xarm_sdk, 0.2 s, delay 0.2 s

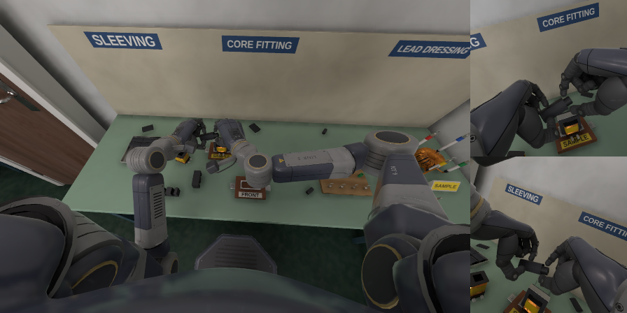R 468 93 988, 46 46 -76, 77 21 60, 11, tips 16 28 125, 15 64 126, 7 44 68, -10 42 61, -21 40 55. L 474 138 963, 36 -43 -83, -93 -7 -37, 12, tips 18 -27 107, 18 -65 108, 6 -44 68, -10 -41 60, -22 -40 54. Base. Head 4 57. Camera 103 5 1424, 54 4 -84, 7 -100 0
right.set_servo_cartesian([468.1, 92.6, 987.8, 141.6, -14.6, 116.8])
right.set_gripper_position(94)
right.move_thumb(16.2, 28.3, 124.6)
right.move_index(15.2, 64.1, 125.5)
right.move_middle(6.6, 43.7, 68.4)
right.move_ring(-9.7, 41.8, 60.5)
right.move_little(-21.0, 40.2, 54.8)
left.set_servo_cartesian([473.8, 137.8, 963.3, -155.9, -25.1, -96.3])
left.set_gripper_position(108)
left.move_thumb(17.7, -27.0, 106.9)
left.move_index(17.5, -64.7, 108.1)
left.move_middle(6.1, -43.7, 68.0)
left.move_ring(-10.1, -41.2, 60.3)
left.move_little(-21.8, -40.2, 54.5)
base.move(0.0, 0.0, 0.0)
head.move(3.8, 57.2)

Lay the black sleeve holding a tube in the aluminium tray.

right.set_servo_cartesian([468.2, 92.4, 987.5, 141.6, -14.8, 116.9])
right.set_gripper_position(134)
right.move_thumb(15.3, 25.4, 124.5)
right.move_index(14.6, 68.0, 125.5)
right.move_middle(6.6, 42.7, 72.1)
right.move_ring(-9.7, 40.0, 64.6)
right.move_little(-21.2, 40.1, 58.3)
left.set_gripper_position(82)
left.move_thumb(17.2, -27.6, 106.0)
left.move_index(17.5, -61.6, 106.8)
left.move_middle(6.1, -43.7, 68.1)
left.move_ring(-10.2, -41.3, 60.4)
left.move_little(-21.4, -40.2, 54.5)
head.move(3.9, 57.0)
